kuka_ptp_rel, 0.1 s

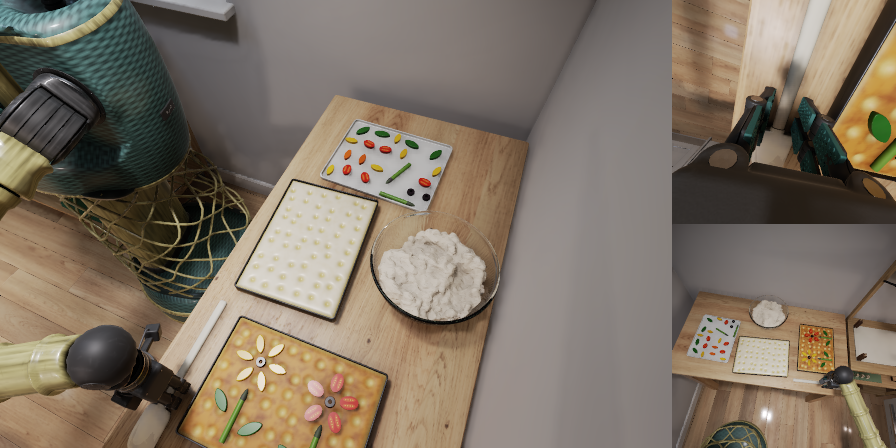R joints 127 105 59 120 -95 -99 116, 460 -626 20, 1 0 -100, 99 -16 1, 32. Torso joints 568. Camera 836 -698 802, -15 54 -83, 98 22 -4

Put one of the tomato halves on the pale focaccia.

PTP_REL {A1 0.27, A2 -0.14, A3 0.67, A4 0.03, A5 0.50, A6 -0.82, A7 0.12}
